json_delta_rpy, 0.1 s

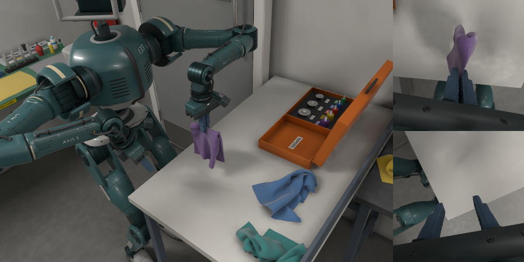R 306 -154 165, 8 33 -94, 97 -23 0, 50. L 363 73 180, 0 0 -100, -12 -99 0, 4. Base. Camera 968 -587 879, -55 56 -62, 76 64 -9

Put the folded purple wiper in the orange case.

{"left": {"position": {"x": 5.4, "y": -0.4, "z": 6.6}, "grip": 0.05}}
